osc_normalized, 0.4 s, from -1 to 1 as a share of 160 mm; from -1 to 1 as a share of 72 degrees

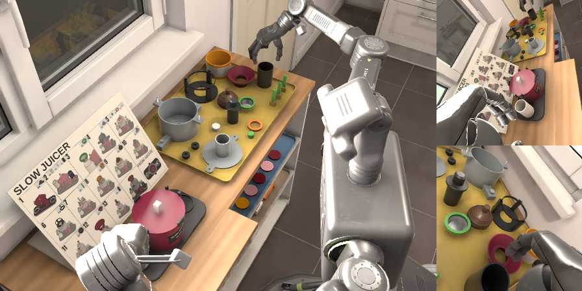R 264 -718 920, 0 0 -100, 97 25 0, 68, tips 15 5 125, 24 88 126, 6 88 125, -10 40 66, -21 39 60. L 460 259 1154, 0 0 -100, -20 98 0, 30, tips 15 -25 124, 24 -69 125, 6 -69 125, -10 -40 66, -21 -39 60. Base. Camera 261 667 1957, 8 -67 -74, -99 -13 0

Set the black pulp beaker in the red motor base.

[0.004, 0.013, 0.004, 0.000, 0.000, 0.000, -0.43, 0.000, 0.000, 0.000, 0.000, 0.000, 0.000, 0.000, 0.000, 0.000, 0.000, 0.000, 0.000, 0.000, 0.000, 0.000, 0.000, 0.000, 0.000, 0.000, 0.000, 0.000, 0.38, 0.000, 0.000, 0.000, 0.000, 0.000, 0.000, 0.000, 0.000, 0.000, 0.000, 0.000, 0.000, 0.000, 0.000, 0.000, 0.000, 0.000, 0.000]
